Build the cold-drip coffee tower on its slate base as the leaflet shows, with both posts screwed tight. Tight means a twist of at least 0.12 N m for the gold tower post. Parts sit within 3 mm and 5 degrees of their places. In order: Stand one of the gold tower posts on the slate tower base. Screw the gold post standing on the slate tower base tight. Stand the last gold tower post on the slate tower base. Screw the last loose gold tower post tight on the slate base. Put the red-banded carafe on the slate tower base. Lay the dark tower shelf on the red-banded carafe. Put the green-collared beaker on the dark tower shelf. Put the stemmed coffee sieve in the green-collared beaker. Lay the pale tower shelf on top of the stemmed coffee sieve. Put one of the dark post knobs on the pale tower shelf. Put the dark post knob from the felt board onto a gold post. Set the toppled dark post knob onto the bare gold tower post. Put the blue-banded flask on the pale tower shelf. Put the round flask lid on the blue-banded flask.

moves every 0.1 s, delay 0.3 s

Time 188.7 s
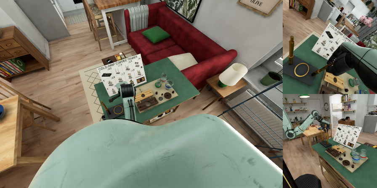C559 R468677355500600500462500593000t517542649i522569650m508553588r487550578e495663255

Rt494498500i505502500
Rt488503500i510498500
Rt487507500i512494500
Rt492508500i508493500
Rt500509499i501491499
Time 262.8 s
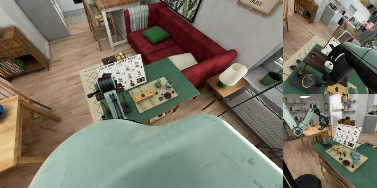C559 R447659351500600500459500591066t518513649i531598650m508599650r487552567e487661268

R503513491
R501513497
R500513500
R500513500t503524497
R500511500
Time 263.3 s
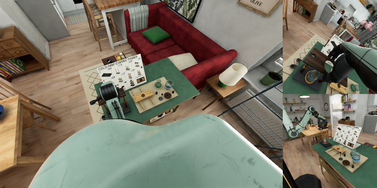C559 R449666346500600501460499592066t519513649i531598650m508599650r487552567e491663258

R500509499
R500505499
R500502500
hold
hold
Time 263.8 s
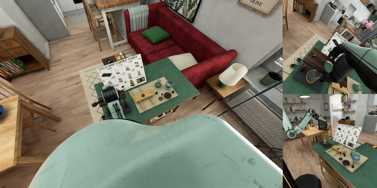C559 R449671346500600501460500592066t520513649i531598650m508599650r487552567e492663255

R500501500501500499500
R500503501
R500506501
R501508500500499500500
R501512500
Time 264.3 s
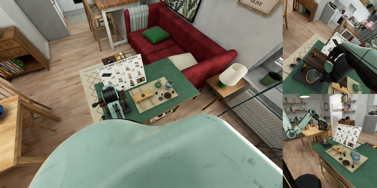C559 R449672346501600502460499592066t520513649i531598650m508599650r487552567e493663254

R500516500
R500520499
R500524499
R500526500
R500526500
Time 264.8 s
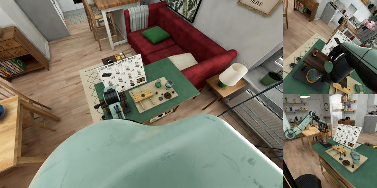C559 R449679346501600501459499591066t520513649i531598650m508599650r487552567e494664251

R500525500
R500525500
R500520500
R500514499
R500510499
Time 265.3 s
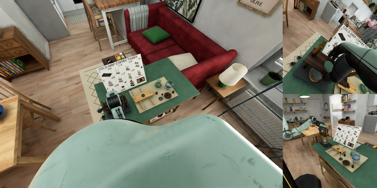C559 R449695346501600501459500591066t520513649i531598650m508599650r487552567e497664244

R500507500
R500503500
hold
hold
R500500500t502518498i499490499m500491498
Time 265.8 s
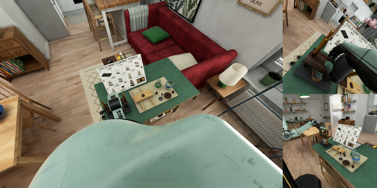C559 R449700346501600501459499591066t520513649i531598650m508599650r487552567e498664243

Rt501506500i500497500m500497500
Rt500499500i500501500m500501500
hold
Ri500501500m500501500
Rt500499500i500501500m500501500
Rt500497500i500503500m500503500
Rt500494500i500506500m500506500r500498503
Rt500496500i500505500m500504500r500497507
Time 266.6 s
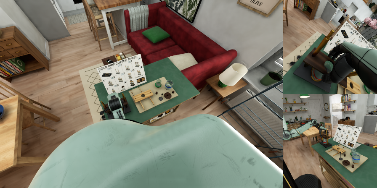C559 R449700346501600502459499591070t520511649i531600650m509601650r487552567e498664243

Rr500497508
R500499500r500498508
R500494500i499500500
R500488500r500500503
R500483500r500500502
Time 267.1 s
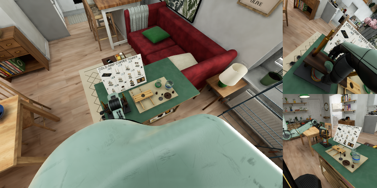C559 R449700346501600501459499591080t520506649i531606650m509606650r487549575e498664243

R500482500
R500489500t500501500
hold
hold
hold
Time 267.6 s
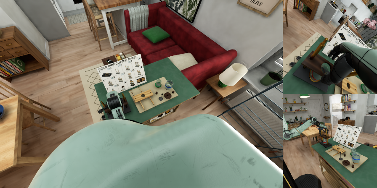C559 R449693346501600502459499591081t520506649i530606650m509606650r487548579e497664244

R499490506t500503500i500497500m500496500
R498478513500501500500t500505500i500495500m500495500
R497468520500502500500t500505500m500495500
R499463525500502500500t500505500i500495500m500496500
R504460529500503500500t500505500i500498500
R510461532500503500500t499500500
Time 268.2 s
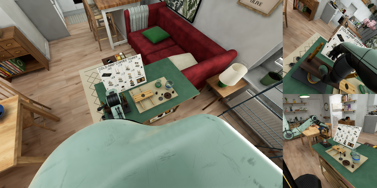C559 R448688349501600502459499591075t520509649i530603650m509602650r487548580e495664249

R517468533499504500500t500502500i500498500m500498500
R525477533499504500500t500499500i500499500m499500500
R533487533500504500500
R539495532500505500500m500501500
R543503530500505500500
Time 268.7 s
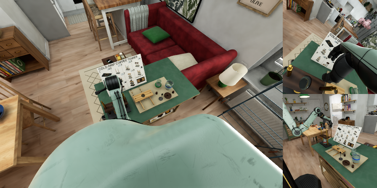C559 R452668365501600501465499594066t519513649i530599650m509598650r487548580e488660271

R544509528501505499500
R544514526501504499500
R545516524501504500500
R545519522501504500500
R544521522500503499500
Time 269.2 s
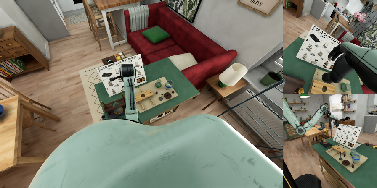C559 R476667384501600500474500597066t520513649i530598650m508599650r487548580e494656285

R544522521500503499500
R544523520501503500500
R544524520501503500500
R544524519501503499500
R543524519501502499500
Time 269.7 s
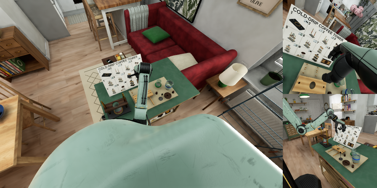C559 R499677396500600499479501598066t520513649i530598650m508599650r487548580e501654289

R543525518501502500500
R543525518501503500500
R543524518501503499500
R539522516
R534520514501501499500
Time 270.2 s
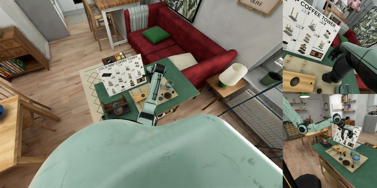C559 R526692408499600499484501599066t520513649i530598650m508599650r487548580e513648299

R526515511501502499500
R517510507
R508505503
hold
hold
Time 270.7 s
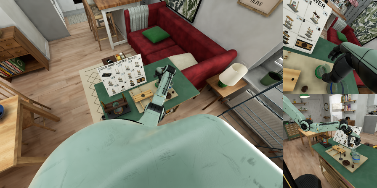C559 R545702415500600499488501599066t520513649i530598650m508599650r487548580e521640307

hold
R498509501
R498517501
R498519501
R499517501
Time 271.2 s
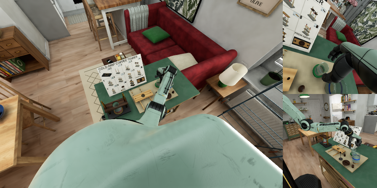C559 R547703416500600500488500599066t520513649i530598650m508599650r487548580e522640307

R499515500
R499513499501500500500
R499511499
R500510500
hold
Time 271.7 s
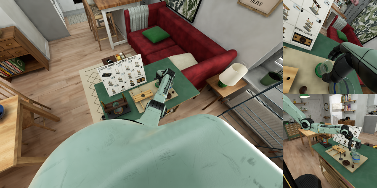C559 R546713416500600500488500599066t520513649i530598650m508599650r487548580e522638309

R500501500
hold
hold
Rt500504500i500497500m500496500
R501500500t500505500i500495500m500495500
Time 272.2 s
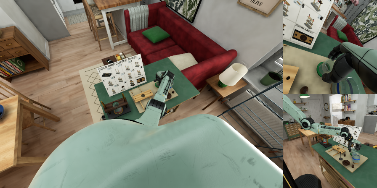C559 R546717416500600500488500599066t520513649i530598650m508599650r487548580e522638310

Rt500505500m500494500
Rt500504500i500495500m500494500
Rt500504500i500495500m500494500
Rt500504500i500495500m500494500
Rt500504500i500495500m500494500
Rt500504500i500495500m500494500
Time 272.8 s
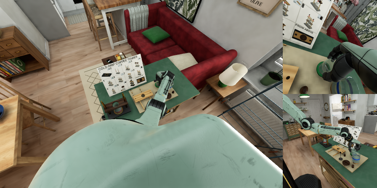C559 R546717416500600500488500599053t520519649i530592650m508591650r487548580e522637310

Rt500499500i500495500m500500499
Rt500503500i500499500m500498499
Rt500508498i500498499m500496498r500500498
Rt501514498i500496499m500493499r500500496
Rt501514498i500494499m500493498
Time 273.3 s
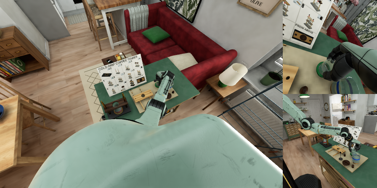C559 R546717416500600501488500599047t520520649i530586650m508586650r487548580e522637310

Rm500492498r500500496
R500498499i499494499r500500497
R500491499r500500497
R500483500r500501497
R498480499
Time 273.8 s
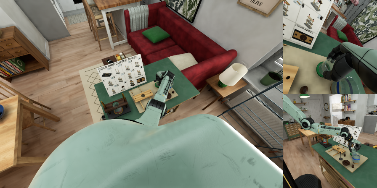C559 R546716416500600500488500599044t520523649i531586650m509586650r487548574e522638309

R493479498r500501497
R484479495
R474480491r500501497
R465480488
R459479486
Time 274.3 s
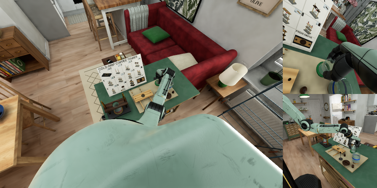C559 R542706415500600501488499599044t520522649i531586650m509586650r487549570e519642305

R456479485r499502499
R455479484
R455480483
R455481483
R454481482
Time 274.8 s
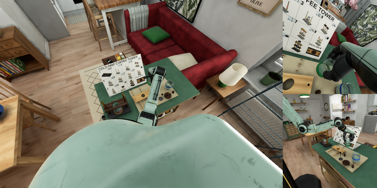C559 R520694407501600501488499599044t520522649i531586650m509586650r486552567e508651295

R454482481
R455483480
R455483480
R455484478
R456486476
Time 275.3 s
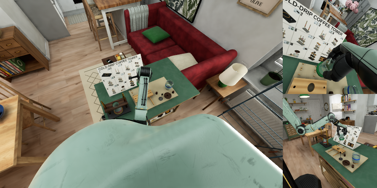C559 R495684396501600501488499599044t520522649i531586650m509586650r486552567e498656286

R457487474
R458487472
R460489469
R462491466
R465494462
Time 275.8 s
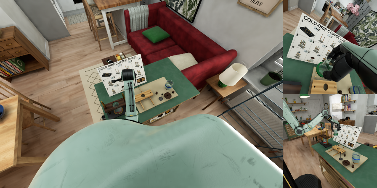C559 R471676382501600501488499599044t520522649i531586650m509586650r486552567e491659277

R469497459
R476500457
R482503457
R489506463
R494509471
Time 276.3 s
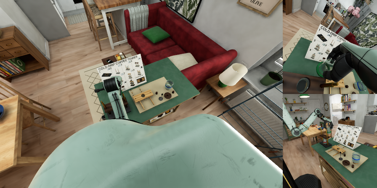C559 R454673361501600501488499599044t520522649i531586650m508586650r486552567e489662263

R497512482
R499514492
R500509498
R500503499
hold
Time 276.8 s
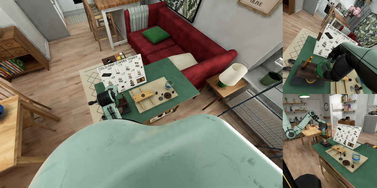C559 R450678347500600501488499599044t520522649i531586650m508586650r486552567e493664251

hold
R500500500
R500502500
R500504500499500501500
R500504500
R500504500499500501500
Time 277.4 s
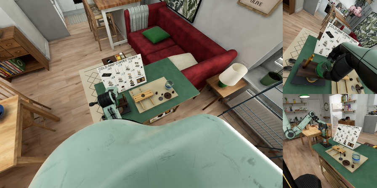C559 R450679347500600500488500599044t520522649i531586650m508586650r486552567e494664251

R500505500
R500505500
R500504500
R500504500
R500505500
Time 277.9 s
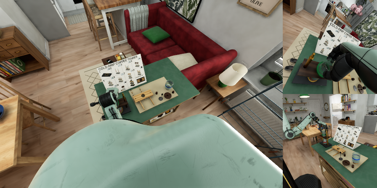C559 R450682347499600499488501599044t520522649i531586650m508586650r486552567e494664250

R500505499
R500505499
R500504500
R500504500
R501504500
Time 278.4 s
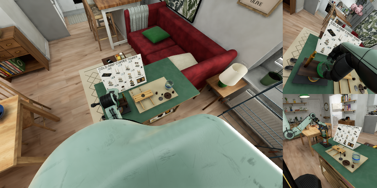C559 R450685346499600499488501599044t520522649i531586650m508586650r486552567e495664249

R501504500
R500504500
hold
hold
R500501500t500510498i499495499m500495499
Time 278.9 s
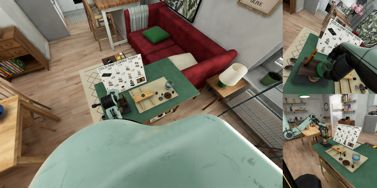C559 R450687347499600499488501599044t520522649i531586650m509585650r486552567e495664248

Rt500503500i500498500m500498500
Rt500499500i500501500m500501500
hold
Ri500501500m500501500
Rt500499500i500501500m500501500
Rt500497500i500504500m500503500
Rt500494500i500508500m500510500r500498503
Rt500493500i500509500m500510500r501497507
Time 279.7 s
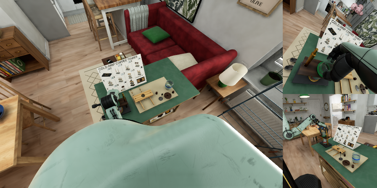C559 R450688347499600499488501599048t520520649i531587650m508587650r486552567e496664248

Rt500496500r501497508
Rt500499500r501498508
hold
R500498500r500500504
R500492500
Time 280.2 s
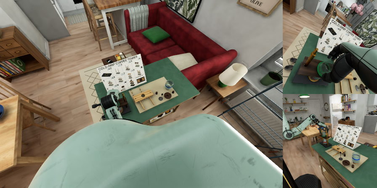C559 R450688347499600499488501599064t520514649i531597650m509598650r487549575e496664248

R500486500
R500482500
R500480500
R500488500
R500496500
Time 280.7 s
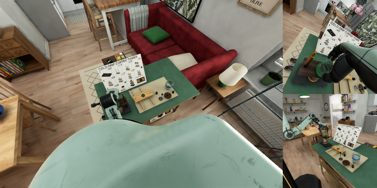C559 R450682347499600499488501599064t520514649i531597650m509598650r487548580e494664250

hold
hold
R505491504t500502500i500498500m500498500
R511481508t500505500i500495500m500494500
R518474513t500509500i500491500m500491500
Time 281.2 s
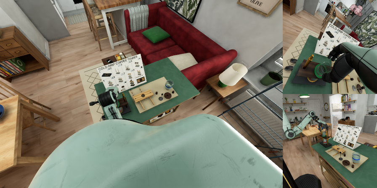C559 R450679347499600499488501599064t520514649i531597650m509598650r487548580e494664251

R525470516t500511500i500490500m500490500
R533472517t500511500i500489500m500489500
R540478518t500510500i500489500m500489500
R545488517t499509500i500495500m500494500
R547496516t499503500i500496500m500496500
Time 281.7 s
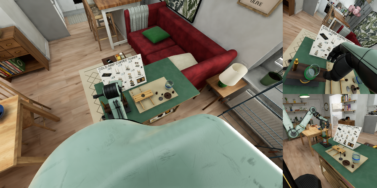C559 R462665354499600499488501599041t520526649i531585650m509586650r487548580e491662262

R548505514i500499500
R549511513501500499500t500503499i500496499m500497499r500500499
R547515512t500501500i500499500m500499500r499500500
R546518511t500502500
R545521511r500500501
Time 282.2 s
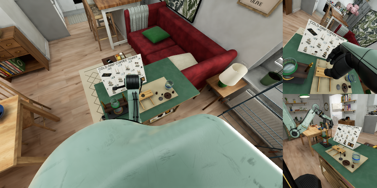C559 R488664363498600499487501599026t519533649i531578650m509578650r487548580e496662268

R545523511
R544524511
R544525510501500499500
R543526510
R542526511
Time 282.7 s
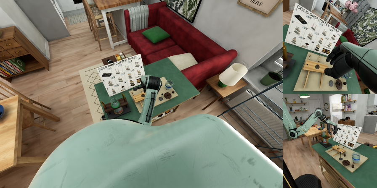C559 R514676369498600499487501599024t519535649i531578650m509577650r487548580e502661268

R542527511
R542527510
R537524510
R531521509
R524516506
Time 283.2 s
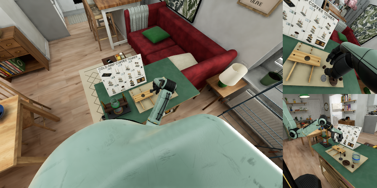C559 R538691375498600500487500599024t519535649i531578650m509577650r487548580e510659273

R516510504
R507505503
hold
hold
R499500500500500499500
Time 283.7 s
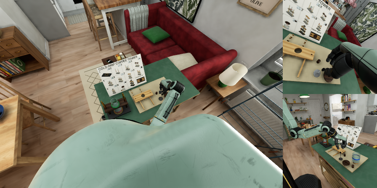C559 R550699378499600500487500599024t519535649i531578650m509577650r487548580e515657277

hold
R500501500
R500508499
R500515498
R500517498
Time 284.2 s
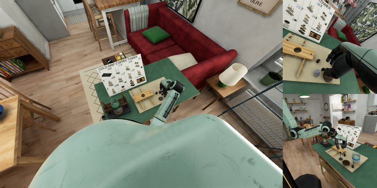C559 R550699378500600500487500599024t519535649i531578650m509577650r487548580e515657277

R500517499
R500515499501500499500
R500513500
R500511500500500500500
R500509500
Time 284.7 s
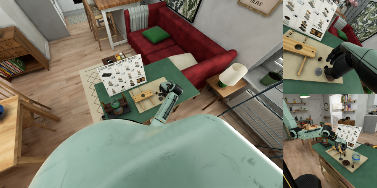C559 R550708378500600500487500599024t519535649i531578650m509577650r487548580e514658275

R500505500
hold
hold
Rt500502500i500498500m500497500
Rt500505500i500494500m500494500
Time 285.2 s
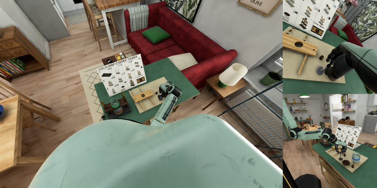C559 R550712378500600500487500599024t519535649i531578650m509577650r487548580e514658275

Rt500505500
Rt500505500i500494500m500494500
Rt500505500i500494500m500494500
Rt500504500i500494500m500494500
Rt500505500i500494500m500494500
Rt500501500m500498499
